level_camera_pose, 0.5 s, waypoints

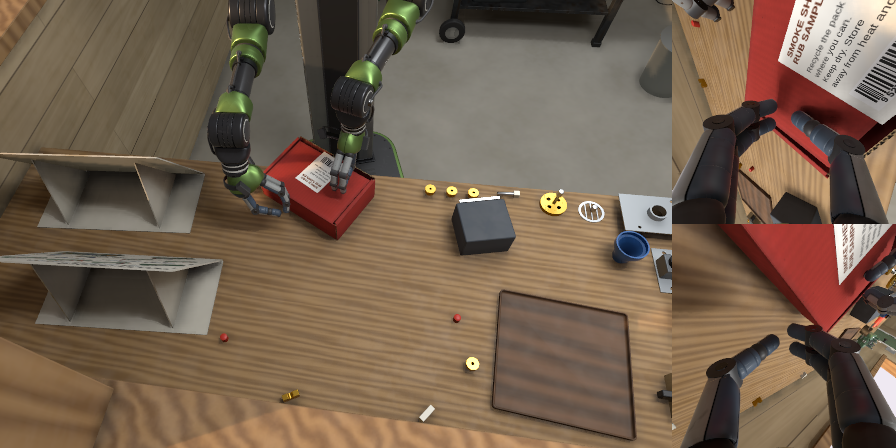R -179 962 614, 61 76 -20, 78 -55 29, 9, tips 0 -14 146, 12 12 147, -12 13 147. L -28 957 677, -23 79 -56, 31 61 73, 16, tips 0 17 146, 12 -16 147, -12 -16 147. Base. Camera 1057, -4 86 51, 100 4 0
R455740404561576480578445529009t500500500i500500500m500500500 L493739419477579444531561573016t500500500i500500500m500500500 B500500500

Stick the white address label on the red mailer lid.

R457733409550585486584455530087t500458500i500542500m500542500 L493740419477579444531561573020t500505502
